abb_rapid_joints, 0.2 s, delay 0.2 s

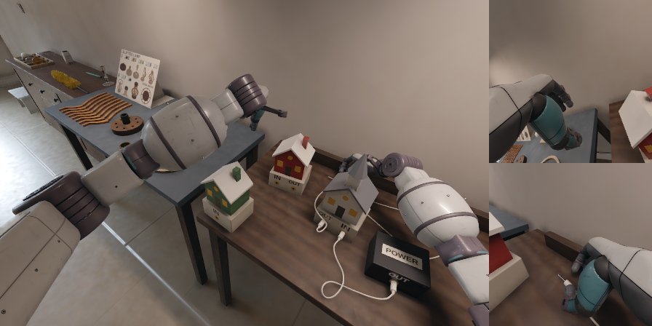R joints 36 39 -11 73 57 -52 20, 803 -456 35, 15 48 -87, 96 -29 0, 17, tips 24 32 133, 25 85 135, 9 54 93. L joints 76 17 -63 89 17 -69 47, 857 -102 300, 41 -1 -91, -88 26 -40, 61, tips 21 -17 153, 30 -98 155, 6 -98 154. Torso joints 552. Base. Camera 135 -6 701, 76 -6 -64, -8 -100 0
T_ROB_R: MoveAbsJ [36.4,38.9,-11.3,73.2,56.9,-51.9,20.2], vmax, fine, tool0;
T_ROB_R: g_MoveTo 17.0;
T_ROB_R: Set_thumb [24.0,32.2,133.4];
T_ROB_R: Set_index [25.4,84.8,135.2];
T_ROB_R: Set_middle [8.6,54.4,92.7];
T_ROB_L: MoveAbsJ [75.7,16.5,-63.1,89.5,16.8,-68.8,47.5], vmax, fine, tool0;
T_ROB_L: g_MoveTo 61.1;
T_ROB_L: Set_thumb [21.1,-16.9,153.2];
T_ROB_L: Set_index [29.8,-98.5,154.5];
T_ROB_L: Set_middle [5.8,-98.3,154.1];
Set_torso [551.9];
Set_base [0.0,0.0,0.0];

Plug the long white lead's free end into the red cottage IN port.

T_ROB_R: MoveAbsJ [36.2,38.6,-11.2,73.0,56.7,-51.5,20.2], vmax, fine, tool0;
T_ROB_R: Set_thumb [24.0,32.0,133.4];
T_ROB_R: Set_index [24.9,84.3,135.0];
T_ROB_R: Set_middle [8.6,54.0,92.7];
T_ROB_L: Set_thumb [21.3,-16.9,153.3];
T_ROB_L: Set_index [29.8,-98.7,154.5];
T_ROB_L: Set_middle [5.9,-97.6,154.0];
Set_base [0.1,0.2,0.0];
